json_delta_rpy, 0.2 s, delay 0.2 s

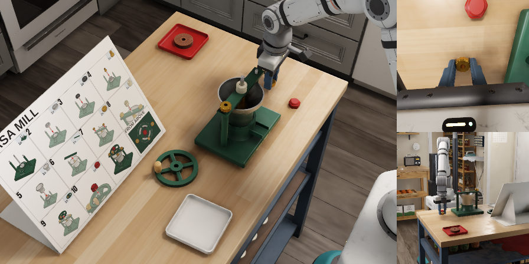R 535 -204 27, 0 0 -100, 0 100 0, 26. Base. Camera 142 834 1116, 33 -55 -77, -86 -52 0

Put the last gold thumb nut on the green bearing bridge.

{"arm": {"position": {"x": -0.2, "y": 3.2, "z": 36.2}, "rotation": {"roll": 0.1, "pitch": 0.0, "yaw": 21.2}, "grip": 0.13}}
